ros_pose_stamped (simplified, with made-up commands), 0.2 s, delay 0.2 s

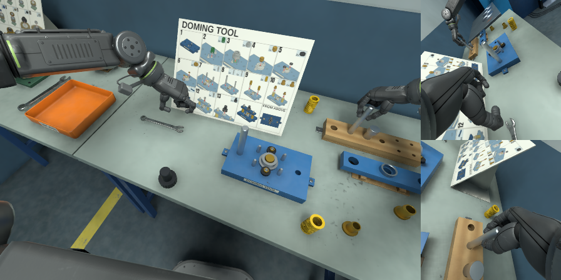R 614 -379 112, 0 0 -100, 68 73 0, 9, tips 13 28 105, 20 50 106, 5 49 105, -8 34 53, -18 33 48. L 512 169 133, 0 0 -100, -7 100 0, 26, tips 13 -12 90, 13 -66 91, 5 -37 62, -8 -33 55, -18 -33 50. Base. Head 9 53. Camera 127 11 547, 59 10 -80, 16 -99 0
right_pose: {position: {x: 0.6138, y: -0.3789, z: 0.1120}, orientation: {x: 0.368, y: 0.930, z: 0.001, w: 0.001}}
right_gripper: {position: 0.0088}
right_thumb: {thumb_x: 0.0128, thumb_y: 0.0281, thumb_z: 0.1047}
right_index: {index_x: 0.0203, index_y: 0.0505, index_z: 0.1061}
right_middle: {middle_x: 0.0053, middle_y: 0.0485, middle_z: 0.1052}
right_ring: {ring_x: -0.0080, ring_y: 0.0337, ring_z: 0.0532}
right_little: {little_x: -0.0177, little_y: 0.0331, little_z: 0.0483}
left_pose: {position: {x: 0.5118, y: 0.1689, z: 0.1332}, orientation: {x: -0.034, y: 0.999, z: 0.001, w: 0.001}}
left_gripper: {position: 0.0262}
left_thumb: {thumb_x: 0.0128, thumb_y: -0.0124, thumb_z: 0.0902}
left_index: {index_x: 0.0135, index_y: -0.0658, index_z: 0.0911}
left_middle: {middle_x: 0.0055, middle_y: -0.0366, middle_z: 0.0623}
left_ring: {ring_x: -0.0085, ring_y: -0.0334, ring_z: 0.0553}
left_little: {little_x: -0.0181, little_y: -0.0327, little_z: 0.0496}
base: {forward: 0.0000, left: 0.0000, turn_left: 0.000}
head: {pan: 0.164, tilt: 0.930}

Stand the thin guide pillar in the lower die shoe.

right_pose: {position: {x: 0.6140, y: -0.3795, z: 0.1260}, orientation: {x: 0.368, y: 0.930, z: 0.001, w: 0.001}}
right_gripper: {position: 0.0000}
right_thumb: {thumb_x: 0.0138, thumb_y: 0.0391, thumb_z: 0.1006}
right_index: {index_x: 0.0187, index_y: 0.0418, index_z: 0.1037}
right_middle: {middle_x: 0.0052, middle_y: 0.0448, middle_z: 0.1035}
right_ring: {ring_x: -0.0080, ring_y: 0.0337, ring_z: 0.0507}
right_little: {little_x: -0.0174, little_y: 0.0332, little_z: 0.0451}
left_pose: {position: {x: 0.5120, y: 0.1691, z: 0.1331}, orientation: {x: -0.035, y: 0.999, z: 0.001, w: 0.001}}
left_gripper: {position: 0.0260}
left_thumb: {thumb_x: 0.0127, thumb_y: -0.0125, thumb_z: 0.0901}
left_index: {index_x: 0.0137, index_y: -0.0663, index_z: 0.0912}
left_middle: {middle_x: 0.0055, middle_y: -0.0366, middle_z: 0.0624}
left_ring: {ring_x: -0.0086, ring_y: -0.0334, ring_z: 0.0553}
left_little: {little_x: -0.0180, little_y: -0.0326, little_z: 0.0496}
base: {forward: -0.0002, left: 0.0000, turn_left: 0.000}
